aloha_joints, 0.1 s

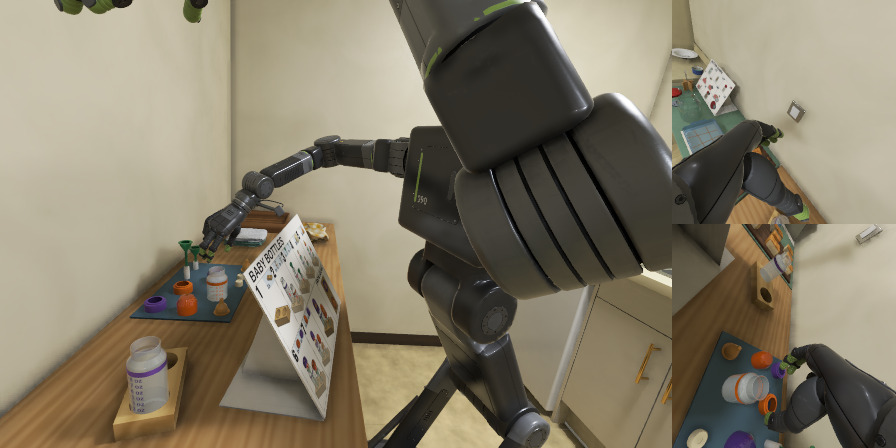R joints 89 70 -109 101 77 -28 -21, 501 -348 967, 29 -23 -93, 62 78 0, 66, tips 15 6 125, 24 87 125, 6 87 125, -10 40 66, -21 39 60. L joints 88 35 -35 102 49 -103 107, 546 188 1404, 54 -61 -58, -69 -71 12, 96, tips 15 12 123, 21 -106 124, 4 -106 125, -13 -107 122, -28 -104 102. Torso joints 388. Base. Camera 474 530 1300, -33 -91 -26, -94 32 9
[1.530, 0.615, -0.607, 1.772, 0.853, -1.803, 1.871, 1.00, 0.015, 0.012, 0.123, 0.021, -0.106, 0.124, 0.004, -0.106, 0.125, -0.013, -0.107, 0.122, -0.028, -0.104, 0.102, 1.550, 1.228, -1.911, 1.766, 1.339, -0.491, -0.364, 0.69, 0.015, 0.006, 0.125, 0.024, 0.087, 0.125, 0.006, 0.087, 0.125, -0.010, 0.040, 0.066, -0.021, 0.039, 0.060, 0.388, 0.000, 0.000, 0.000]

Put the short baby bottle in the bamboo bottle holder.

[1.531, 0.615, -0.606, 1.773, 0.854, -1.804, 1.872, 1.00, 0.015, 0.012, 0.123, 0.021, -0.106, 0.124, 0.004, -0.106, 0.125, -0.013, -0.107, 0.122, -0.028, -0.104, 0.102, 1.498, 1.211, -1.918, 1.738, 1.299, -0.435, -0.347, 0.69, 0.015, 0.005, 0.125, 0.024, 0.087, 0.125, 0.006, 0.087, 0.125, -0.010, 0.040, 0.066, -0.021, 0.039, 0.060, 0.389, 0.000, 0.000, 0.000]
